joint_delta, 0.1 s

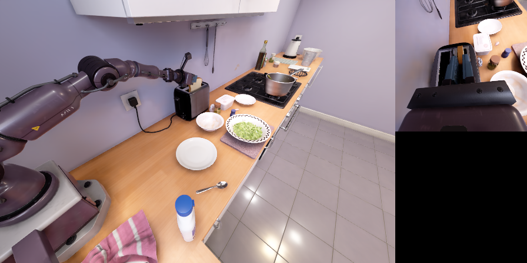R joints 5 68 19 48 -118 16 -75, 739 10 1147, 93 -10 -35, -11 -99 -1, 10. Camera 138 -433 1432, 60 42 -68, 57 -82 0

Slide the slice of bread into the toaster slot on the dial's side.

R502508505500472504523501
